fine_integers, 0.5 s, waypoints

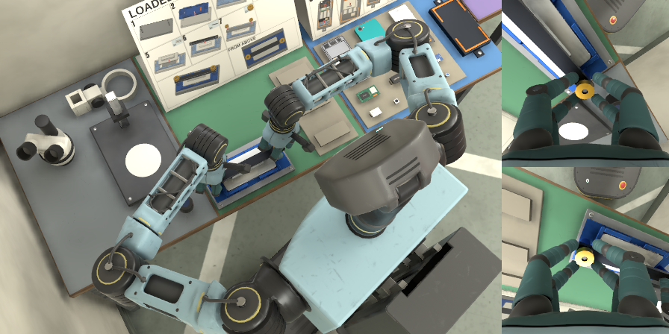R 340 -118 869, 0 0 -100, -11 99 0, 18, tips 19 -17 131, 19 17 131, -19 17 131, -19 -17 131. L 388 60 869, 0 1 -100, -58 81 1, 18, tips 19 17 131, 19 -17 131, -19 -17 131, -19 17 131. Base. Camera 24 297 2151, 24 -24 -94, -69 -72 1
34001,-11755,86891,-1783,31343,61,1812,1890,-1703,13110,1857,1729,13073,-1857,1717,13114,-1857,-1726,13126,38757,5982,86900,-9588,29904,125,1845,1875,1740,13101,1857,-1725,13083,-1857,-1701,13127,-1857,1737,13100,0,0,0

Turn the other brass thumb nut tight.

34065,-11757,86881,-20847,23420,59,934,1890,-1203,13110,1857,1329,13073,-1857,1217,13114,-1857,-1226,13126,38775,5995,86822,-26103,17351,102,965,1875,1240,13101,1857,-1325,13083,-1857,-1200,13127,-1857,1237,13100,0,7,0
